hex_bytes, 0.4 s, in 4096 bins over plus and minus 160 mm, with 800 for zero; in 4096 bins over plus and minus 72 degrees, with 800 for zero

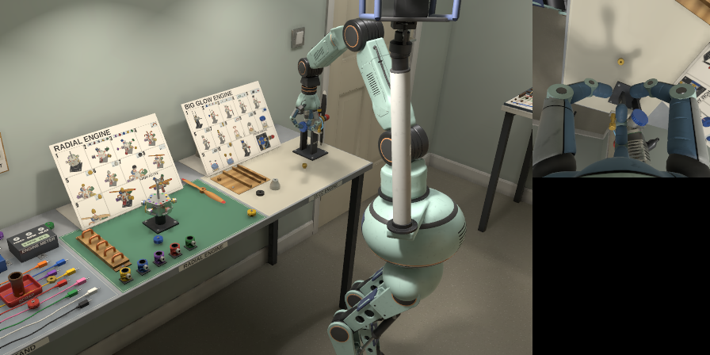R 175 893 2049, 0 100 1, -62 -1 78, 28, tips 0 -22 133, 19 11 133, -19 11 133. Base. Camera 1871, 1 48 88, 100 -2 0

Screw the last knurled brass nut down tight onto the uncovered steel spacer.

801803AA68058032F6CE1800800800800800800800800800800800800
